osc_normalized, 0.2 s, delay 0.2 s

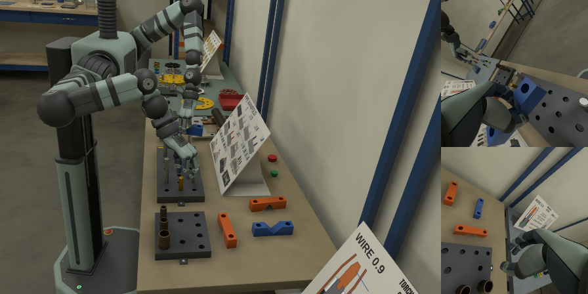R 411 -436 249, 0 1 -100, 90 -43 0, 24, tips 12 21 105, 20 57 105, 5 57 106, -8 34 56. L 342 -28 188, 1 7 -100, 3 100 7, 24, tips 13 -22 104, 19 -58 105, 6 -58 105, -8 -36 47. Base. Camera 539 -1331 808, -3 89 -46, 99 8 8

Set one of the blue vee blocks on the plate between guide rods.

[0.000, 0.000, 0.000, 0.000, 0.000, 0.000, 0.40, 0.000, 0.000, 0.000, 0.000, 0.000, 0.000, 0.000, 0.000, 0.000, 0.000, 0.000, 0.000, 0.000, 0.000, 0.000, 0.000, 0.000, 0.000, 0.76, 0.000, 0.000, 0.000, 0.000, 0.000, 0.000, 0.000, 0.000, 0.000, 0.000, 0.000, 0.000, -0.101, -0.038, 0.129]
